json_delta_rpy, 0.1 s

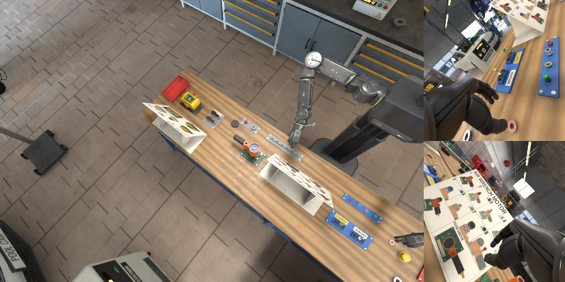R 412 -345 214, 34 0 -94, 87 38 32, 6, tips 12 26 105, 13 53 105, 5 36 62, -9 34 56, -18 33 50. L 466 403 102, 11 -3 -99, -80 60 -11, 38, tips 13 -14 104, 20 -65 105, 5 -64 105, -8 -33 55, -18 -32 50. Base. Camera 983 -309 1548, -20 -31 -93, -64 76 -12

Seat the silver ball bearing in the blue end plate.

{"right": {"position": {"x": 0.2, "y": 0.3, "z": 0.0}}, "left": {"position": {"x": 4.2, "y": 4.2, "z": -14.6}, "rotation": {"roll": 0.2, "pitch": 1.3, "yaw": -1.6}}}
